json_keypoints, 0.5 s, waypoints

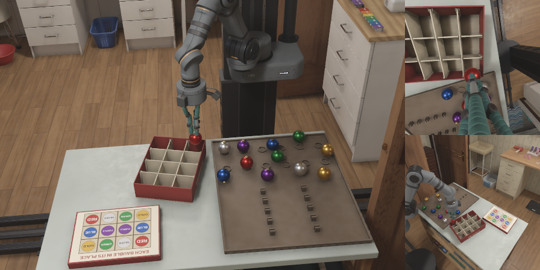R 432 -270 139, 0 1 -100, -90 -43 0, 9. Base. Camera 1797 -290 1164, -79 3 -61, 7 100 -4
{"arm": {"points": [432.1, -271.3, 259.4, 445.4, -264.0, 139.5, 419.0, -276.6, 139.4]}, "base": [0.0, 0.0, 0.000]}

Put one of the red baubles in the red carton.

{"arm": {"points": [426.3, -275.8, 259.3, 438.5, -269.1, 139.3, 413.1, -281.3, 139.3]}}
